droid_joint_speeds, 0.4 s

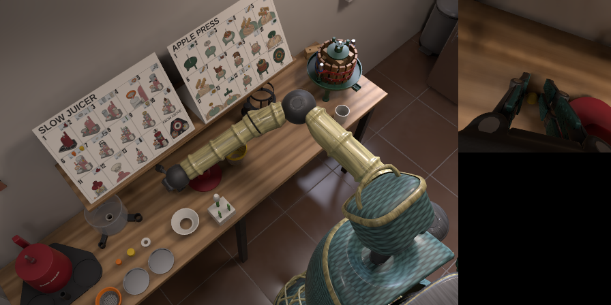R joints 101 -6 68 83 -103 -65 87, 754 327 789, 43 7 -90, 15 -99 0, 29. Torso joints 527. Base. Camera -47 446 2323, 45 -22 -87, -52 -85 -5

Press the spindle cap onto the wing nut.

[0.02, 0.01, 0.01, 0.01, 0.01, -0.01, 0.00, 0.93, 0.001, 0.000, 0.000, 0.000]
